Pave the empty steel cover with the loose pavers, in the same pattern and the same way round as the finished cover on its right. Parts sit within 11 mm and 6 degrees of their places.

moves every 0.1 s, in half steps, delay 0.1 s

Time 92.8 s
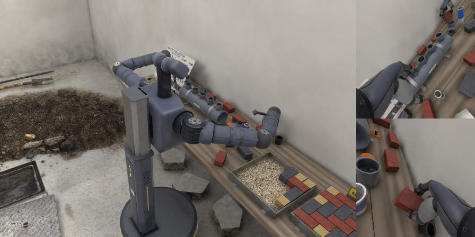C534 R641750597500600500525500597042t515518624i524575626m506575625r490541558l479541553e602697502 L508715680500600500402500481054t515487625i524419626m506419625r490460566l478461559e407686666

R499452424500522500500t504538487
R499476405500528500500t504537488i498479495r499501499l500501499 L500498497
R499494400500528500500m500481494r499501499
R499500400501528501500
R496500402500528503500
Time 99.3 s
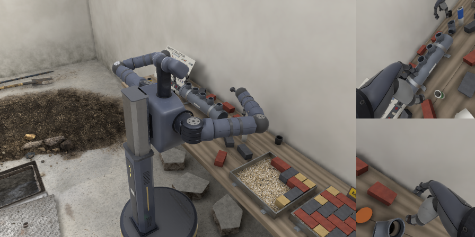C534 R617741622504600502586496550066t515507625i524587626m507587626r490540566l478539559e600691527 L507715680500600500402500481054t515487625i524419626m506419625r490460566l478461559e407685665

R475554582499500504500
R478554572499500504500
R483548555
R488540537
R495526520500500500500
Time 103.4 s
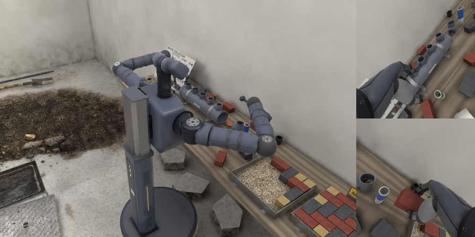C534 R622729565501600501585499552042t515518624i524575625m507575626r490542556l478542551e594687471 L508714680500600500402500481054t515487625i524419626m506419625r490460566l478461559e407685665

R514524394t503535489
R516522393t504536489
R514522392
R513524393500498500500
R514522394
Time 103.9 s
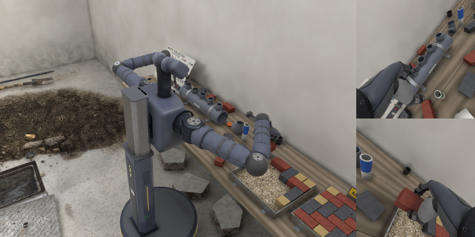C534 R626736536500600500584500553042t516518624i524575626m507575625r490542556l478542551e577690447 L508715680500600500402500481054t515487625i524419626m506419625r490460566l478461559e407685665

R516522393
R514522394
R514524394e431500454
R514524394500498500500e436500461
R515522400e442500469
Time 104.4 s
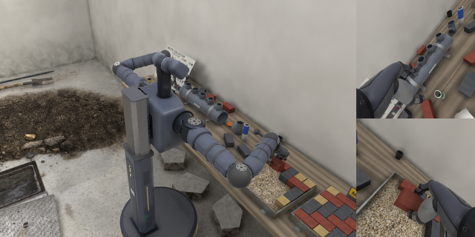C534 R630743507500600500584500554042t516517624i524575626m507575625r490542556l478542551e557690433 L508715680500600500402500481054t515487625i524419626m506419625r490460566l478461559e407686666

R512520409e452498478
R509522424e465500485
R507520444
R507514468
hold
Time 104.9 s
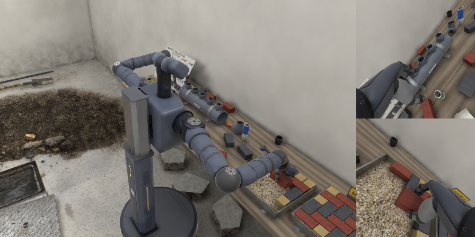C534 R633749489500600501584500555042t516517624i524575626m507575625r490542556l478542551e549689429 L508714680500600500402500481054t515487625i524419626m506419625r490460566l478461559e407685666

R500498500499498499500
hold
R497496500
R497504500500502500500
R499518501
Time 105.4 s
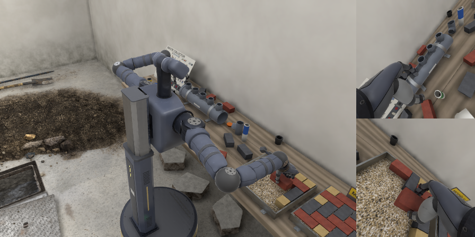C534 R633750489500600500584500555042t516517624i524575626m507575625r490542556l478542551e549689429 L508715680500600500402500481054t515487625i524419626m506419625r490460566l478461559e407685666

R501530501500502500500
R501538499
R503538497
R501532496
R500524497t501519496i499491498m499490497
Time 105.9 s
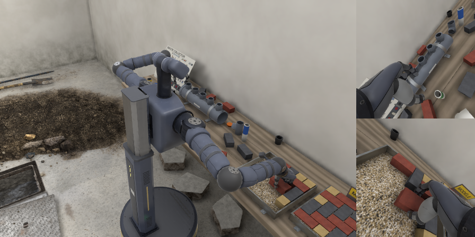C534 R633760488500600500584500554042t516517624i524575626m507575625r490542556l478542551e551689430 L508715680500600500402500481054t515487625i524419626m506419625r490460566l478461559e407685666

R499514499t500499500i500499500m500499500
R500504500t500499500i500502500m500502500
R500504500t500498500i500503500m500503500
R499498499505500494500t500498500i500504500m500504500
R499490499513500482500t500493500i500507500m500507500r500499502l500499501
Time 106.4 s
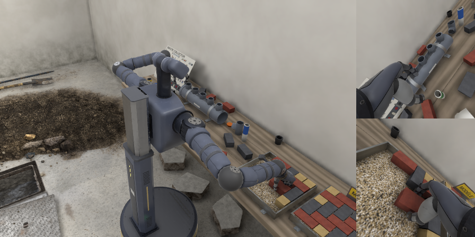C534 R633762488502600501584497554049t515514625i524578625m507578626r490542556l478542551e551689430 L508715680500600500402500481054t515487625i524419626m506419625r490460566l478461559e407685665

R499484499518500471500t500495500i500504500m500504500r500499504l501498503
R500480500521500468500t500499500i500501500l501497504e455506484
R503484505516498477500r500499506l501499505
R513492509508500488500t500502500m499499500
R521498513t500504500r500499505l501499503
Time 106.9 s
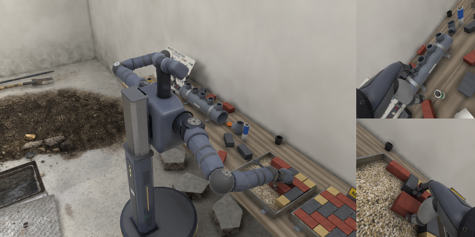C534 R635758489523596515581472552058t515508625i524581626m507582626r490541563l479539557e543690428 L507714680500600500402500481054t515487625i524419626m506419625r490460566l478461559e407686666

R523500516r500500502l500500502
R519500515t499505500r500500502l500500502
R516500512t499506500
R512500508
R509502505t500506499m501506501
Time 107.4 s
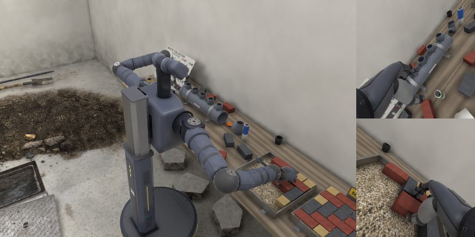C534 R639757492523596515581472552052t514511625i524581626m506575624r490540566l478539559e548690429 L507714680501600500402500481054t515487625i524419626m506419625r490460566l478461559e407686666

Rm501509502
Rm501511502
Rm501512503
Rm501514503 L501500501t500501500m500499500
R503488503t500502500m501515503 L498500509500494500500t500507500i500494500m500494500
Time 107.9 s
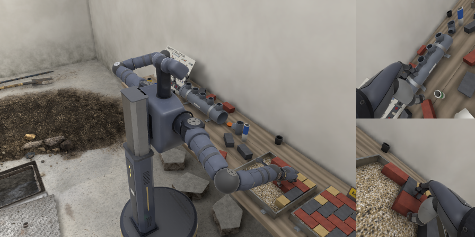C534 R640757492524596515581472552050t515514624i524581626m506577624r490540566l478539559e548690429 L507714680500600500402500481054t515487625i524419626m506419625r490460566l478461559e407686666

R499466501m501514502 L493500520500488500500
R488444508497498503500t501502500m500497499 L486500533500480500500
R474434520496500504500m499493499 L482500543500474500500
R464428534495500509500t500499501m499493499 L479506551500470500500
R461420543493500510500t500498501e497504497 L477512555500466500500
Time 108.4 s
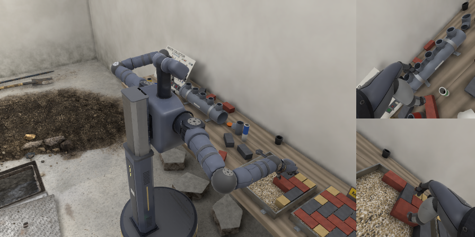C534 R635743497520597513581476553053t515514624i524581626m506583626r490540566l478539559e545689428 L504715689500600500408500462066t515494625i524413626m506413625r490460566l478461559e405685664

R459416549492500512500t500498500e507508501 L476516556500464500500
R457414548492500512500m500499500 L476522556501464501500
R456414549494500513500 L475526558501464501500
R456416549494500513500 L475526558500464500500
R453432552492500512500 L476526556500464500500
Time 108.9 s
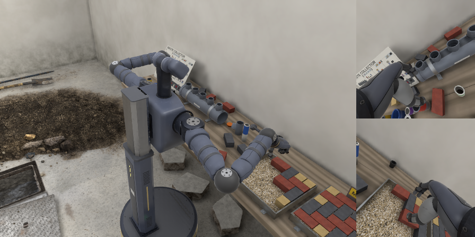C534 R623720509510599506584488554054t515512624i524581626m506581625r490540566l478539559e550690430 L497721705500600500426500433066t515494625i524413626m506413625r490460566l478461559e403683662

R449460557491500513500 L476526556501464501500
R455482553492498512500 L478526558501464501500
R464494543493498510500 L476526559500464500500
R479498527496500507500 L473526557500464500500
R491500510 L475524555503464500500
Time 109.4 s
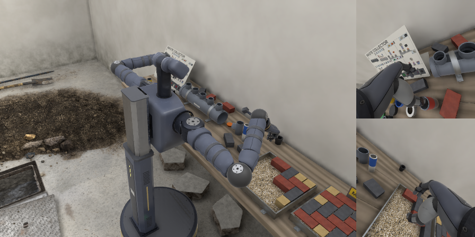C534 R612714521501600500584499554054t515512624i524581626m506581625r490540566l478539559e562689436 L490728720500600499452500412066t515494625i524413626m506413625r490460566l478461559e405683664

L476524557503464500500
L476526557500464500500
L476526557500464500500
L476526557501464501500
L476524557501466501500
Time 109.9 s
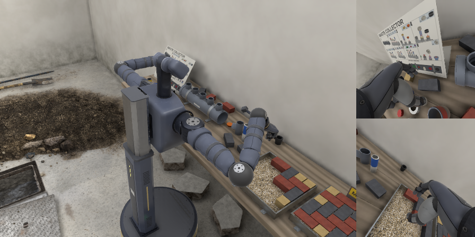C534 R612715521500600500584500554054t515512624i524581626m506581625r490540566l478539559e562689436 L484735736500600500484500401066t515494625i524413626m506413625r490460566l478461559e411686668

L475524558500464500500
L475526558500464500500
L479526556501464501500
L479526556501464501500
L476526557501464501500
